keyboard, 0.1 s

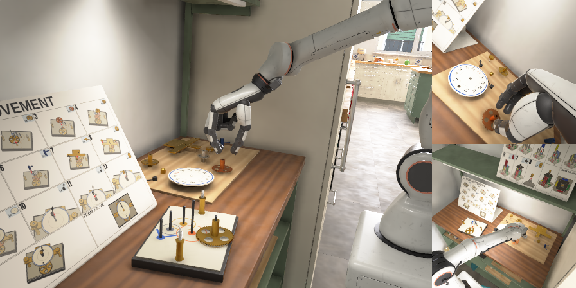R 52 305 995, -1 100 0, -98 -1 18, 22, tips 21 45 177, 34 88 178, 9 88 178, -14 57 94, -30 55 84. Camera 390, 2 29 96, 100 -7 0

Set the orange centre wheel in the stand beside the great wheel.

> f5 w2
